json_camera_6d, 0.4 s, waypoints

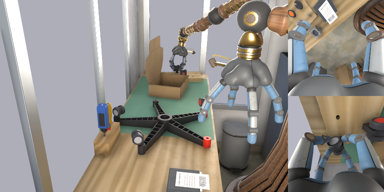R 267 -236 2190, -16 91 38, -81 10 -57, 58, tips 0 -38 178, 37 0 179, 0 40 179, -36 0 179. L 280 62 782, 2 92 39, 5 -39 92, 195, tips 0 110 179, 110 0 179, 0 -110 179, -110 0 179. Base. Camera 1491, -2 -92 -39
{"right": {"position": [0.267, -0.236, 2.190], "rotation": [0.561, 0.397, -0.726, -0.813, 0.099, -0.574], "gripper": 0.058, "thumb": [0.000, -0.038, 0.178], "index": [0.037, 0.000, 0.179], "middle": [0.000, 0.040, 0.179], "ring": [-0.036, 0.000, 0.179]}, "left": {"position": [0.280, 0.062, 0.782], "rotation": [-0.998, -0.005, 0.057, 0.054, -0.386, 0.921], "gripper": 0.195, "thumb": [0.000, 0.110, 0.179], "index": [0.110, 0.000, 0.179], "middle": [0.000, -0.110, 0.179], "ring": [-0.110, 0.000, 0.179]}, "base": [0.000, 0.000, 0.000]}

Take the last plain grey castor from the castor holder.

{"right": {"position": [0.267, -0.239, 2.189], "rotation": [0.561, 0.398, -0.726, -0.813, 0.099, -0.573], "gripper": 0.048, "thumb": [0.000, -0.031, 0.177], "index": [0.025, 0.000, 0.175], "middle": [0.000, 0.029, 0.175], "ring": [-0.024, 0.000, 0.175]}, "left": {"position": [0.280, 0.062, 0.782], "rotation": [-0.998, -0.005, 0.057, 0.054, -0.386, 0.921], "gripper": 0.195, "thumb": [0.000, 0.110, 0.179], "index": [0.110, 0.000, 0.179], "middle": [0.000, -0.110, 0.179], "ring": [-0.110, 0.000, 0.179]}, "base": [0.000, 0.000, 0.000]}
